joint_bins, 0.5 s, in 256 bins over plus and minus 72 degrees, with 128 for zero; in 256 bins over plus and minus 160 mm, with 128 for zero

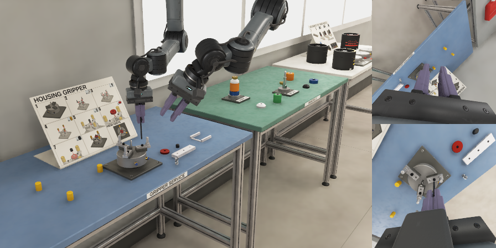R joints -11 1 -7 100 45 -89 106, 350 -265 192, 0 0 -100, -57 82 0, 4. L joints 53 -10 12 26 -52 -65 -109, 650 -19 346, 5 -57 -82, 32 -77 55, 22. Torso joints 782. Base. Camera 1638 402 727, -87 -33 -36, -35 94 -1

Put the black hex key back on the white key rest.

124 125 134 135 95 129 80 11 115 129 125 143 120 133 133 61 128 128 128 128
